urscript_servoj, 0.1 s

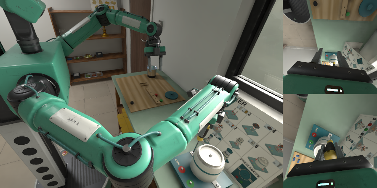R joints 93 55 -84 76 92 -99 -107, 663 -451 198, -3 3 -100, 79 62 0, 33. L joints 122 11 -114 78 139 -66 134, 619 -68 311, -5 -36 -93, 99 -15 1, 50. Torso joints 603. Base. Camera 275 -729 647, 30 76 -57, 94 -35 3
servoj([1.6205, 0.9654, -1.4721, 1.3289, 1.6022, -1.7212, -1.8652]) # right
rq_move(180) # right
servoj([2.1299, 0.1956, -1.9918, 1.3534, 2.4332, -1.1541, 2.3467]) # left
rq_move(138) # left
set_torso([0.603])
set_base([0.000, 0.000, 0.0000])

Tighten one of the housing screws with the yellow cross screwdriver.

servoj([1.6257, 0.9566, -1.4782, 1.3266, 1.5893, -1.7366, -2.3054]) # right
rq_move(255) # right
set_base([0.000, 0.000, -0.0001])
